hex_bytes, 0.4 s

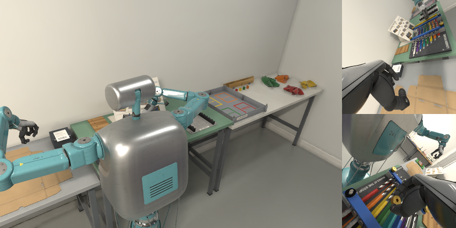R -115 848 1312, -1 100 1, -69 0 -72, 22, tips 15 28 124, 24 64 125, 7 65 125. L -654 742 964, 0 100 -1, -18 -1 -98, 16, tips 17 -25 106, 17 -69 108, 6 -43 74. Base. Camera 970, 3 50 86, 100 -5 0

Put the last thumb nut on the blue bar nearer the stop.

BC56D689C7FE7F14FBED8800800800800800800800800800800800800800800800D5E800800800800800800800800800800800800
